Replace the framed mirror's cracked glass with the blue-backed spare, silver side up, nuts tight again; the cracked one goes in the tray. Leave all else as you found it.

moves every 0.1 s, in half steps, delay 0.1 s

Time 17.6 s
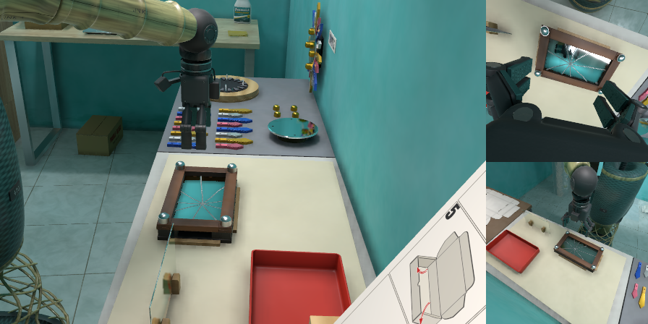C527 R479617512499600500501500600112e398528428

hold
B495500500
B482500500
B467500500
B457500500
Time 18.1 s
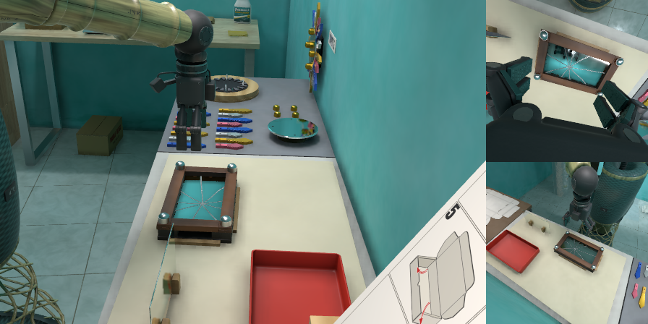C527 R475618512499600500501500600112e395529428

B452500500
B455500500
B465500500
B480500500
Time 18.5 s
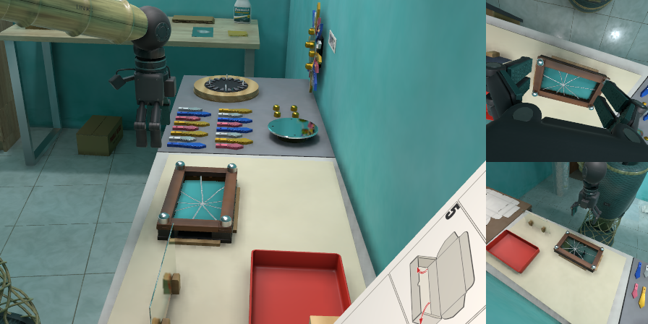C527 R454617512500600500501500600112e376528428

hold
hold
hold
hold
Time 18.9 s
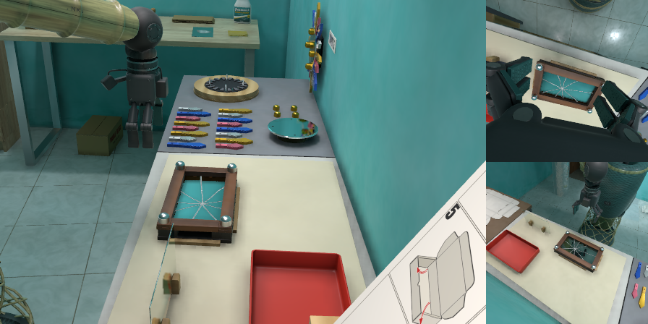C527 R452618512499600500501500600112e371528428

hold
hold
hold
hold
R506500490500544500473
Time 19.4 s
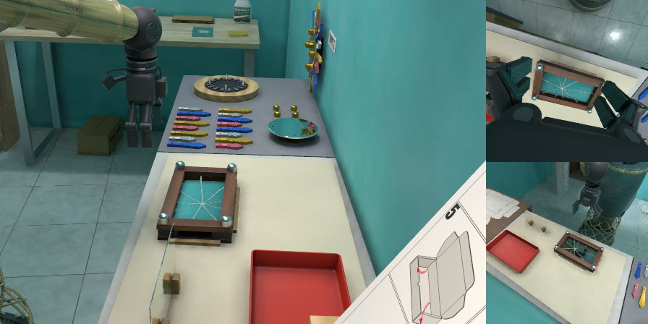C527 R451617512499600500501500600112e371528428

R513502478500588500460e467466539
R517512468500600500460e467468543
R523532458500602500460e474472547
R525554455500602500460e485478552
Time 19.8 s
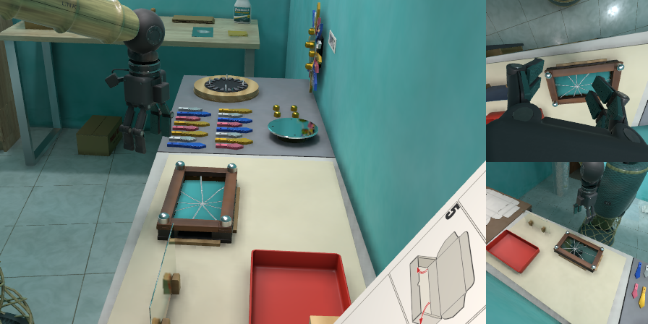C527 R454619508499600500551500586073e365523435

R524566456498602499474e495482558
R525574455498602499500e504486566
R524576456501600498500e511492570
R520576463501602498500e516496578
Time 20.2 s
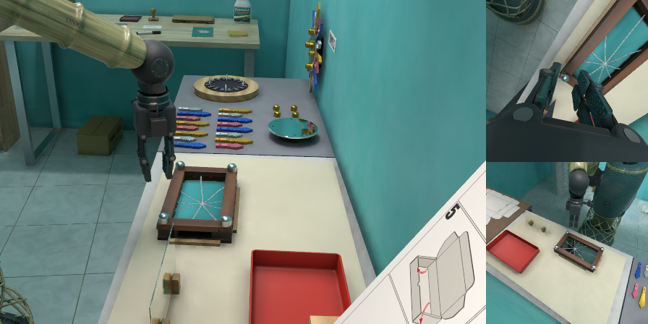C527 R460633497499600500597501525032e365519447

R514568473498594499500e518500579
R507542488498558499500
hold
R498500499
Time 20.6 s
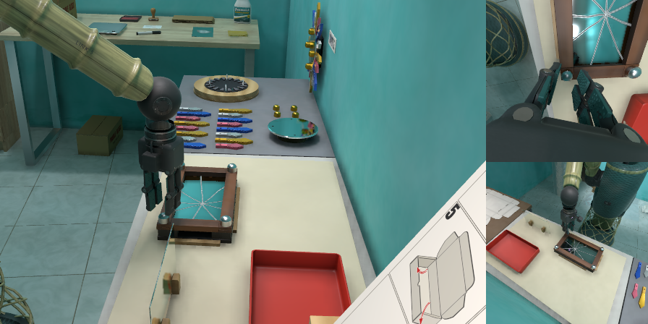C527 R463647491500600500592500462032e368519462

R498500499500500500500
hold
hold
hold
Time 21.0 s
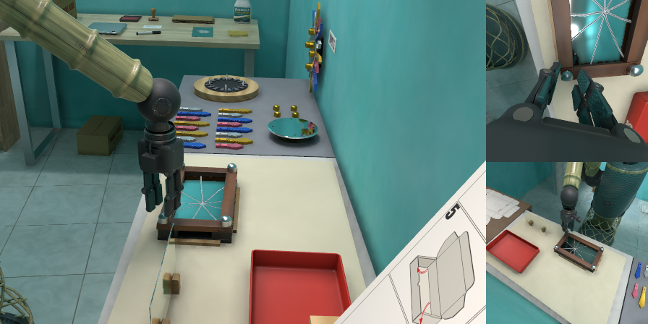C527 R463647491500600500592500460032e368519462

hold
R502512501500540500500
R500522500500574500500
R501524503500554500500e506502553
R500522500e510504515
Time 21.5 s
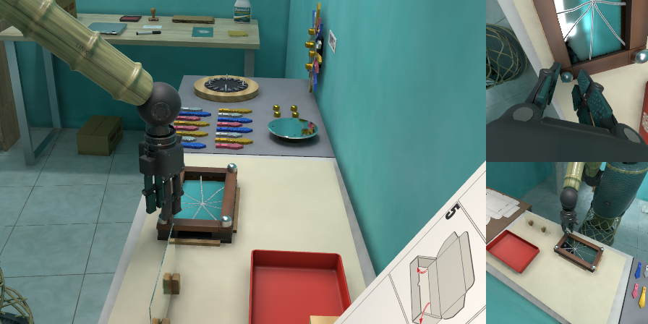C527 R463650491500600500577500437032e368519470

R499518497500502500500e508504502
R499510502498500499476e504504500
R500504504e502502501
Re502500501
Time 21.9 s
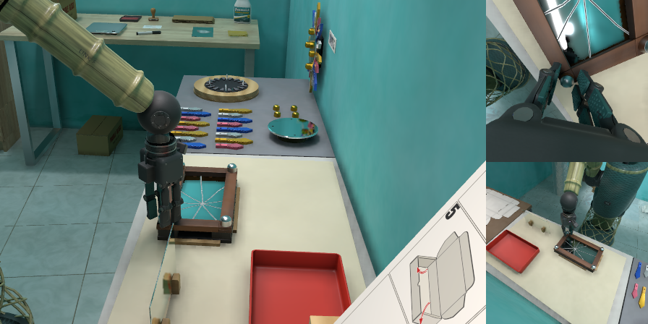C527 R463653491500600500572500430032e370520472

hold
hold
hold
hold
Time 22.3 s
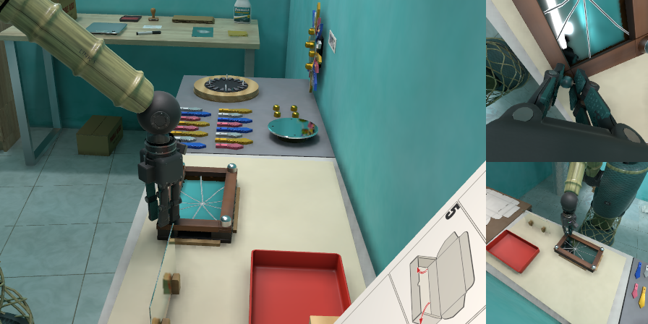C527 R463654491500600499572499430021e370520472

hold
R501498503500492500500
R501498503500452500500
R501498503500410500500
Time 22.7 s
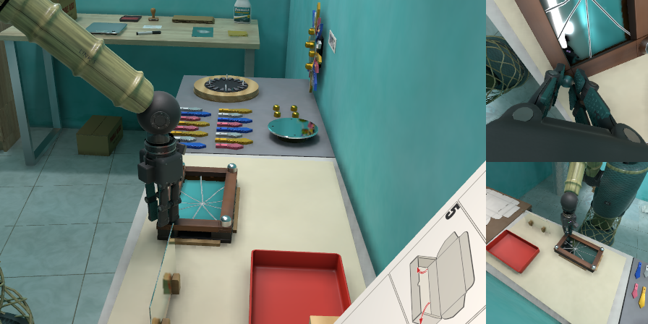C527 R463654491500600499576499435019e370520472

R502498501502392501500e518518394
R502498501502390501500
R502498501502390501500e521530391
R501498503502388501500
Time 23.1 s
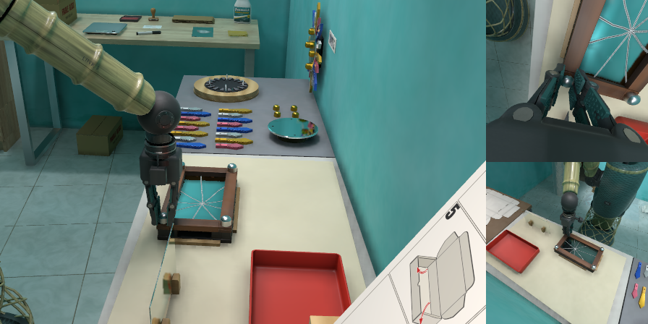C527 R463654491500600499600500509019e373523454

R501500503502388501500e523542400
R501500503500390500500
R501500503500388500500e524550410
R501500503502388501500
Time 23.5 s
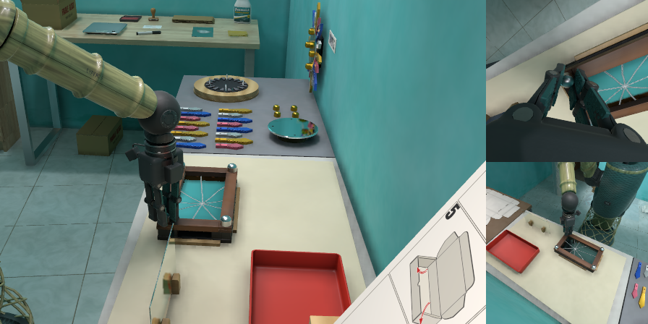C527 R463653491500600499560501580019e378531434

R502500501502388501500
R502500501500388500500e522556429
R501500503500390500500
R501500503500388500500e522556441
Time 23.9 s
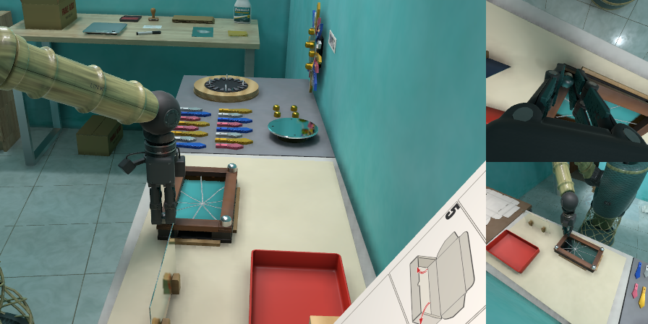C527 R463653491500600499491501600019e383542418

R501500503500390500500
R502500501502388501500e519554453
R500500500500390500500e519554458
R500500500500390500500
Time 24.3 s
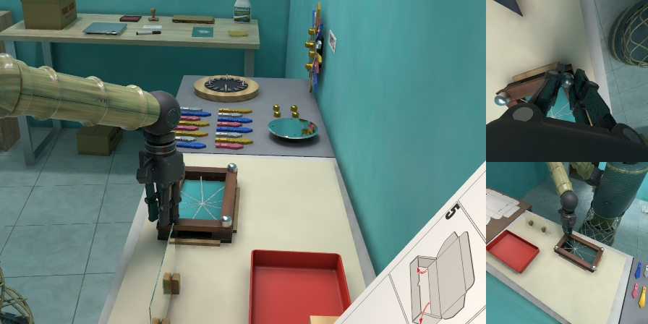C527 R463653491500600499414500550019e387553407

R499500502500392500500e517546468
R499500502500394500500
R499500502500394500500e515544476
R499500502500396500500
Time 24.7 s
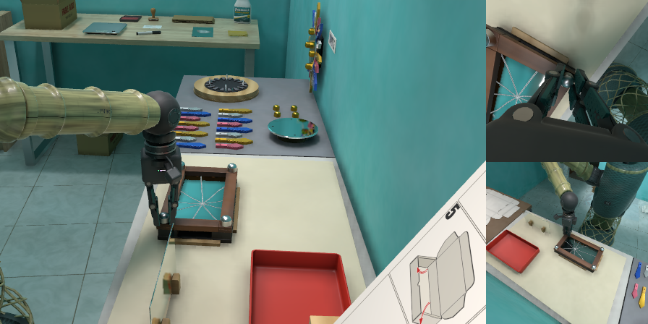C527 R463653491500600500404500471019e390563400

R500500500499396502500e514540481
R500500500499396502500
R500500500500396500500e512536484
R499500502500396500500
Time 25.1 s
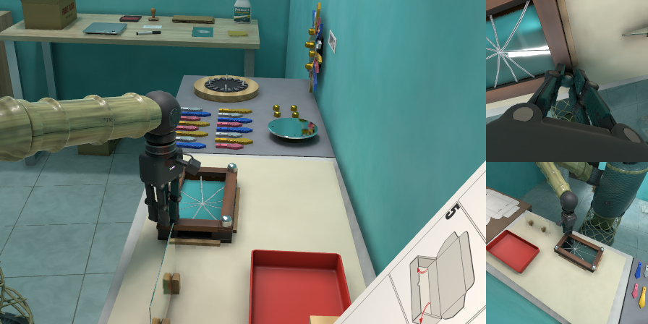C527 R463653491500600500453500412019e393571395

R500500500500422500500e509528489
R500500500500466500500
hold
hold
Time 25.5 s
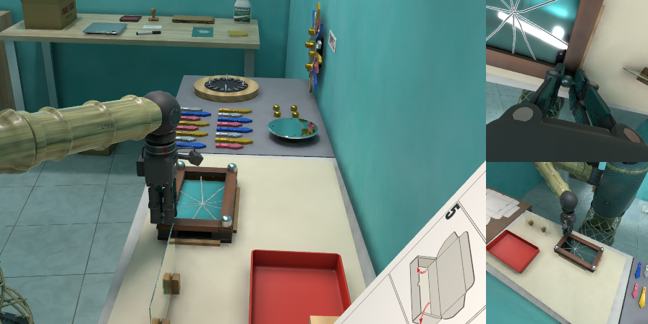C527 R463653491500600500497500400019e394577393

R499500502500544500511
R499500502500590500500e492472514
R499500502500606500500
R500500500500604500500e491466515
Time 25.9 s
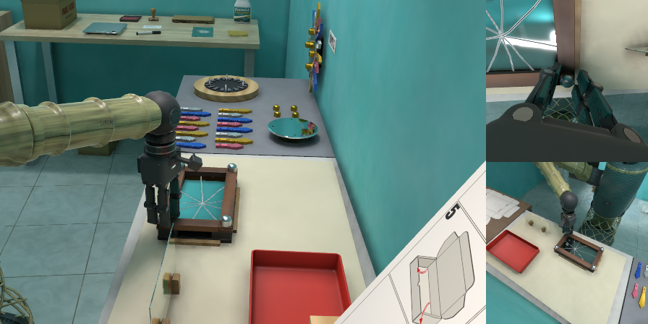C527 R463653491500600500455500411031e394574394

R500498500500604500500
R501498503500604500500e489464519
R499498502500604500500
R500498500501606498500e487462522
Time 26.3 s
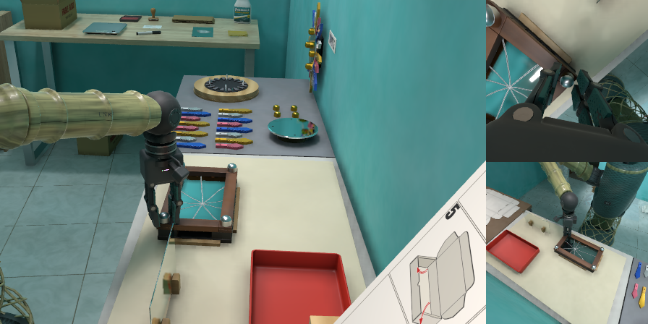C527 R463653491500600500405500469031e391566398

R500498500500606500500
R500500500502606501500e485458528
R499500502500608500500
R500498500500610500500e483454536
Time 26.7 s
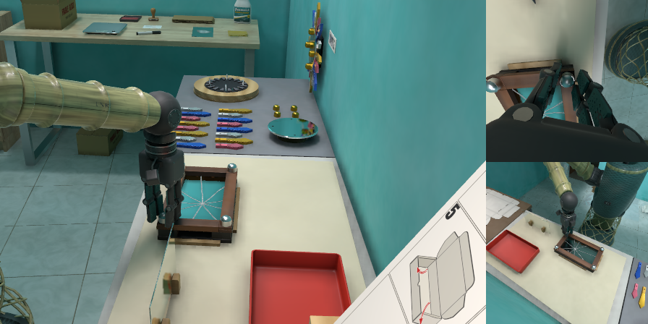C527 R463654491500600500413500549031e388557404

R499496502500608500500
R500500500500608500500e482452545
R499498502500610500500
R499498502500608500500e480450556
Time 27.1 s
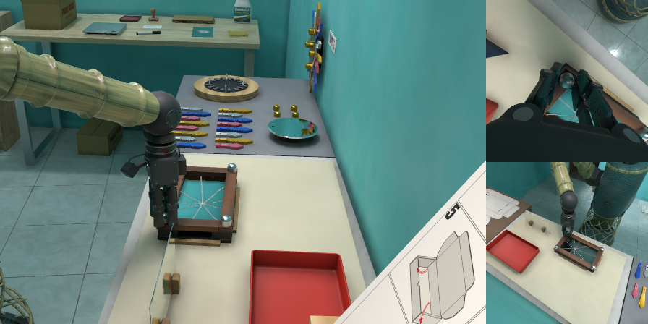C527 R463654491500600500478500597031e384546413

R500498500500608500500
R500500500500610500500e478452566
R501498503500610500500
R499498502500608500500e478454578
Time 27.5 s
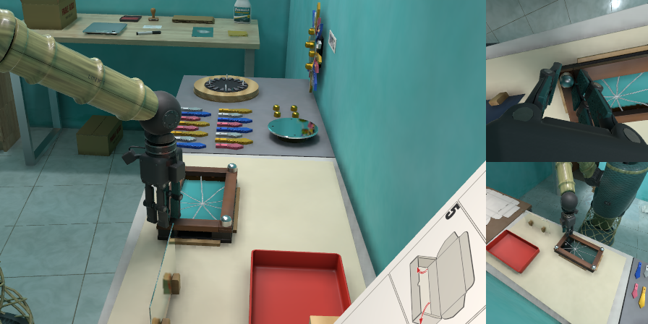C527 R463653491500600500558500582031e380535427

R500498500500610500500
R500500500500608500500e479462585
R499500502500608500500
R500500500500610500500e479472593
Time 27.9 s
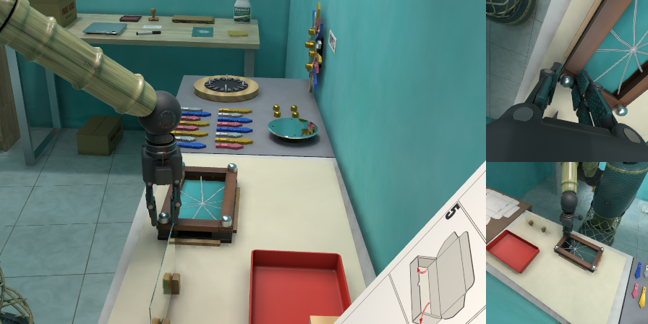C527 R463653491500600500599500512031e375526445

R499498502500610500500
R500498500500608500500e481482596
R500500500500580500500
R501500503498534499485
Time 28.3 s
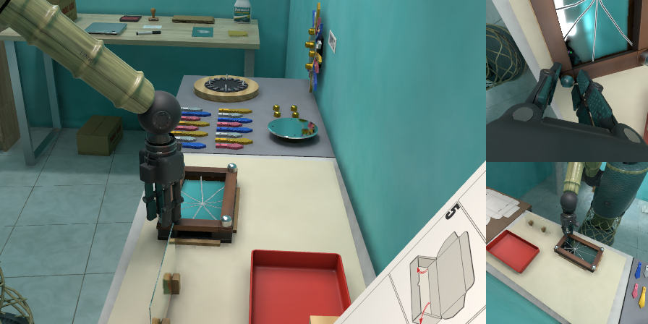C527 R463653491500600500582500442031e371521466

R500500500498478499500e504502479
R500500500500426500500
R502500501502396501500
R502500501500388500500e518524397
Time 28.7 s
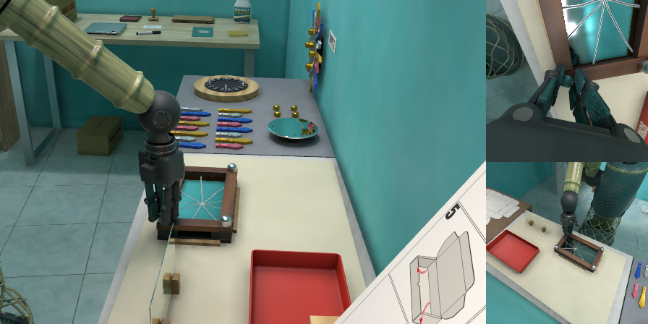C527 R463653491500600499592500460020e371521464

R501500503500388500500
R501500503502388501500e523536397
R501500503502390501500
R501500503502388501500e524546402
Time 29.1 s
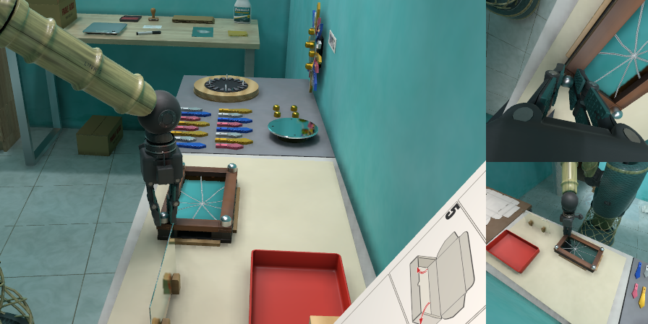C527 R463653491500600499591501541020e375527444

R501500503500388500500
R502500501502388501500e523552416
R501500503502388501500e525558417
R502500501502388501500
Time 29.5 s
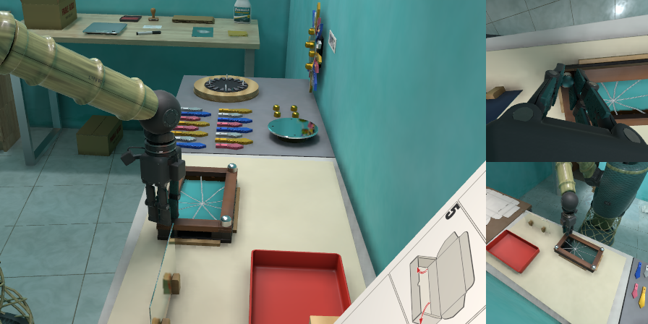C527 R463653491500600499530501595020e380536426

R501500503501388498500e522556434
R501500503501390498500
R501500503502388501500e520554447
R501500503500386500500
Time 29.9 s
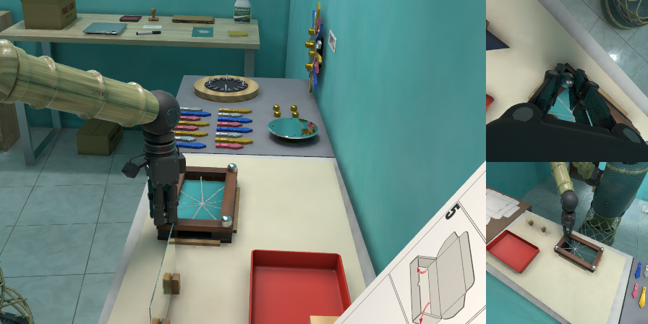C527 R463653491500600499450501587020e385547412

R502500501500388500500e518554455
R501500503500390500500
R501500503502392501500e517550464
R501500503502392501500
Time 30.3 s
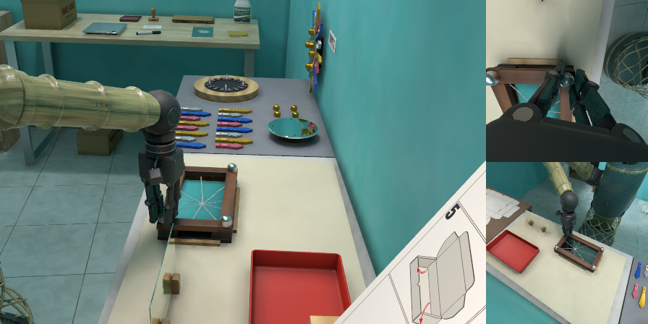C527 R463653491500600499402500520020e389558403

R502500501500394500500e514544473
R500500500500394500500
R499500502500394500500e512542477
R499500502500394500500
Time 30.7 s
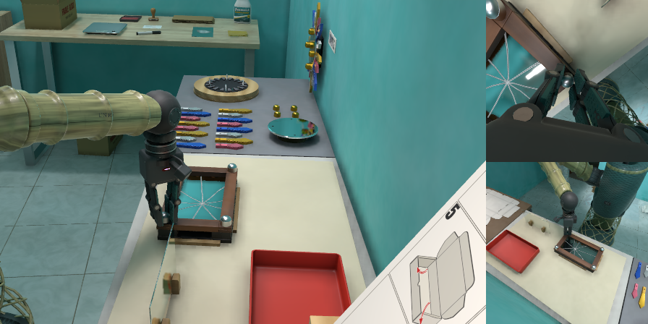C527 R463653491500600499418500443020e392567398

R501500503500394500500e511538481
R501500503500394500500
R500500500500422500511
R500500500500502500500e501504498
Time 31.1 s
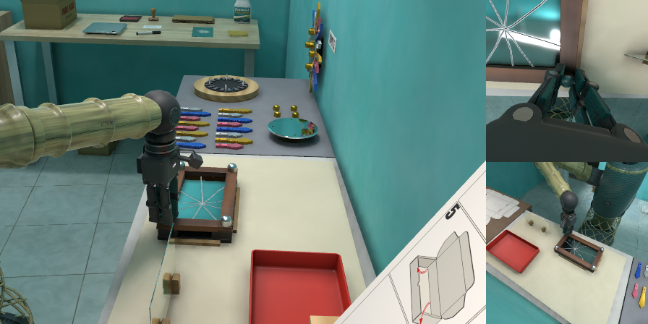C527 R463653491500600500481500402020e394575394

R499500502502572501500e496486507
R501500503502600501500
R500498500500606500500e489466514
R500498500500604500500
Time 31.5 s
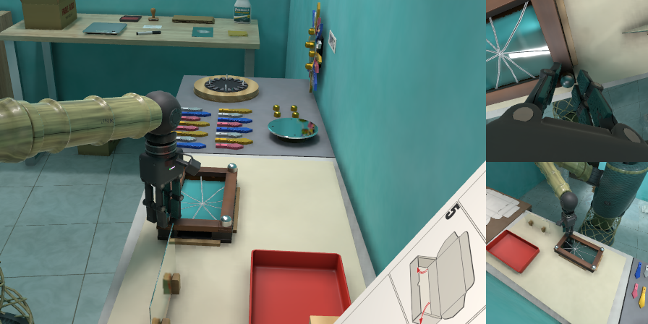C527 R463653491500600500436500423031e393572395

R499500502500604500500e489464519
R499498502500604500500
R500498500500604500500e487462522
R500498500500606500500
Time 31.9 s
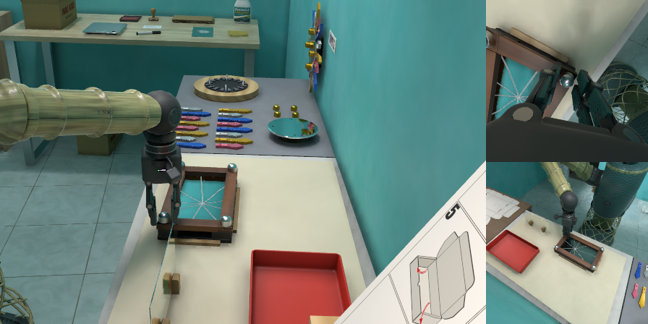C527 R463653491500600500400500493031e391564399

R500500500501608498500e485458528
R499498502500610500500
R499500502500608500500e485454536
R500500500500608500500
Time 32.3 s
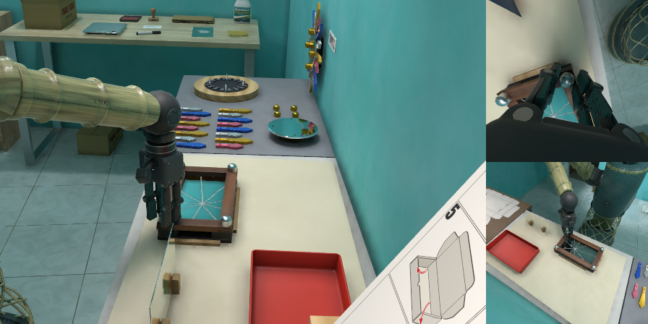C527 R463653491500600500427500569031e387554406

R500498500500610500500e480452544
R499498502500608500500
R499500502500608500500e480450556
R499498502500610500500
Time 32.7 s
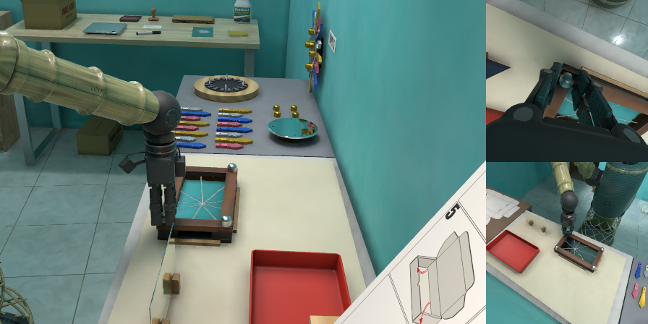C527 R463653491500600500502500600031e383544416

R500498500500610500500e478450566
R500498500500610500500
R500500500500608500500e478456575
R501498503501608498500
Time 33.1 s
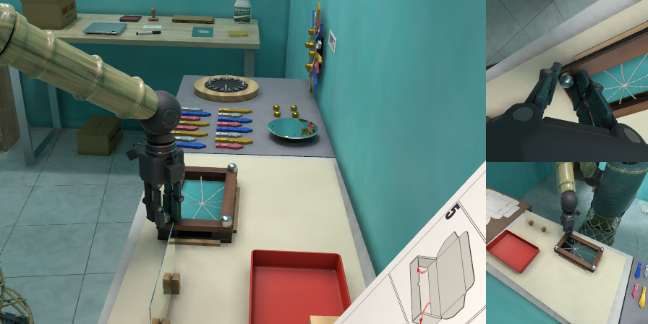C527 R463653491500600500576500564031e379533431

R501498503501608498500e479460585
R499498502500608500500
R500500500500608500500e480472591
R500500500500608500500
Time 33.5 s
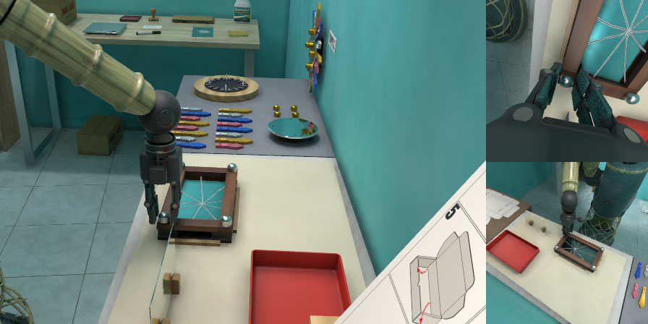C527 R463653491500600500600500497031e374524450

R500498500500606500500e482482592
R499498502500572500500
R499500502500528500500
hold
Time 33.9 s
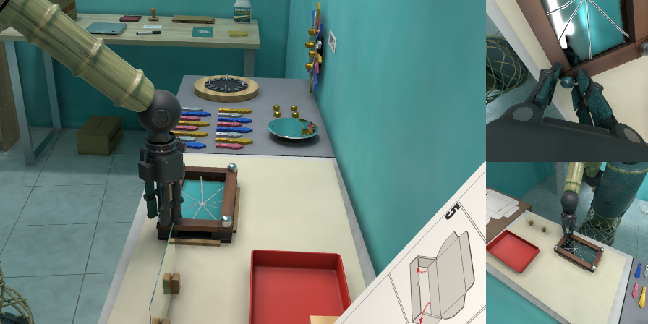C527 R463653491500600500572500431031e371520468

hold
hold
hold
R500500500500452500484
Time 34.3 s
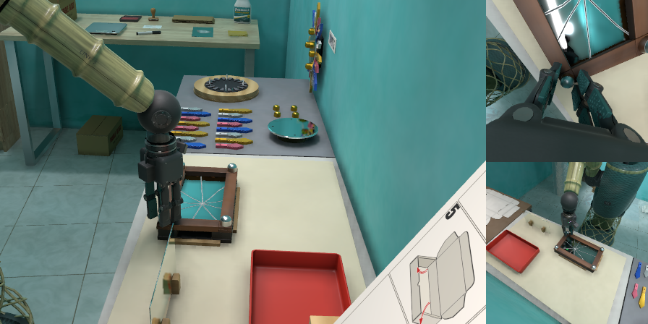C527 R463653491500600500572500430031e371520468

R500500500500406500500e514514415
R499500497500392500500
R499500497500390500500e521526400
R500500500500390500500e523534400
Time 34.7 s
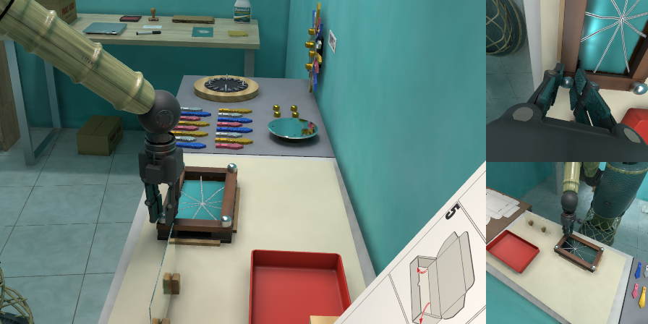C527 R463653491500600500599500490022e373523455

R501500498500392500500
R502500501500390500504e524544410
R502500501500390500500
R502500501500392500500e524550418
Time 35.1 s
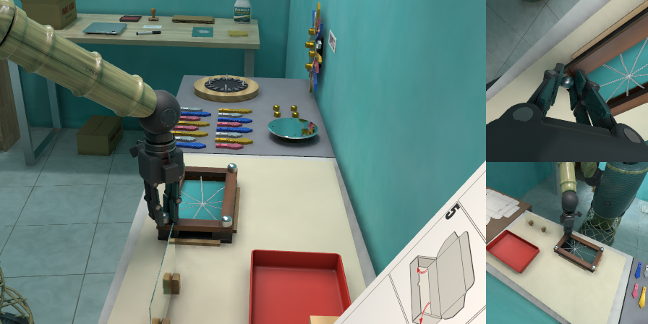C527 R463653491500600499581500559022e377531435

R502500501500390500500
R503500502500390500500e525556428
R502500504500390500500
R502500504502390501500e521554442
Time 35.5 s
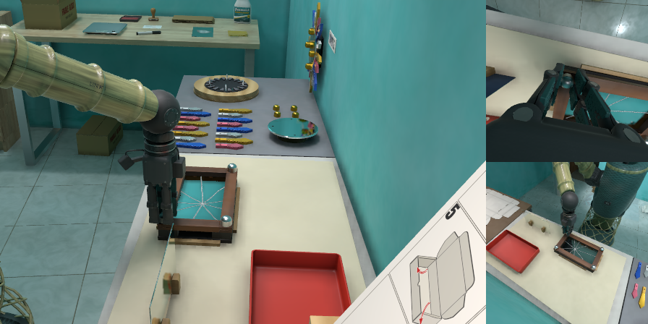C527 R462653491500600499500501600022e382541418

R502500504502390501500
R502500504503390499500e520554451
R501500505501392498500e520554456
R500500504500390500500
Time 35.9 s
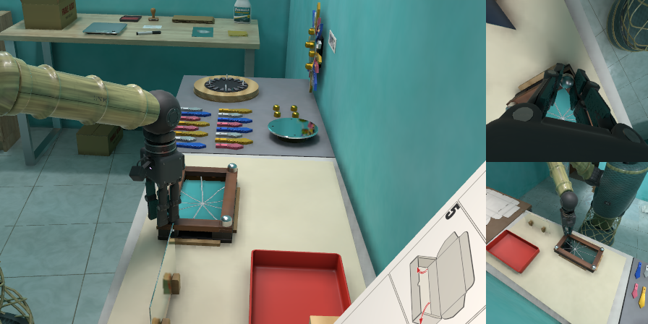C527 R463653490500600499426500568022e386552407

R500502504500390500500e517548468
R500502504502392501500
R500502504502394501500e516546474
R499502506500394500500
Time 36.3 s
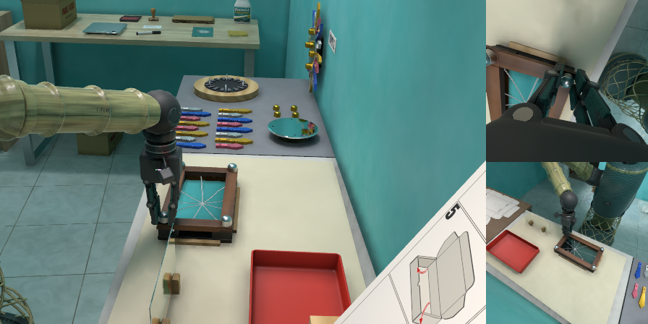C527 R463653491500600500400500491022e390562400

R497502505500396500500e514540481
R497502505500394500500
R499502502499396502505e513538482
R499502502499396502500
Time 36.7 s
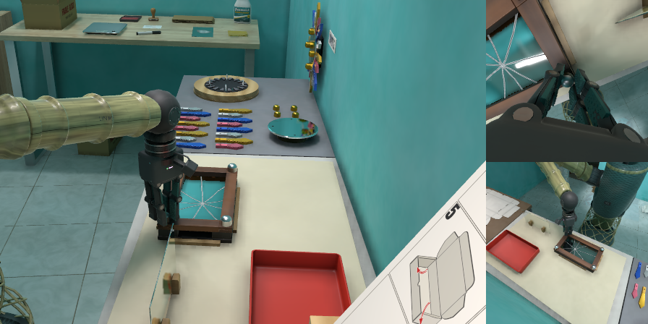C527 R463653491501600500437500422020e392571396

R499502502500398500511e511534486
R499502502500450500500
R499502502502536501500
R498498503502588501500e493474512
